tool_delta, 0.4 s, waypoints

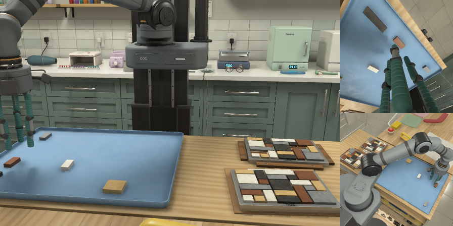R -401 336 828, 0 100 1, -99 -1 17, 45. Base. Camera 406, 0 30 95, 100 0 0

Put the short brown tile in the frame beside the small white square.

R508532522499501500500 B500500500
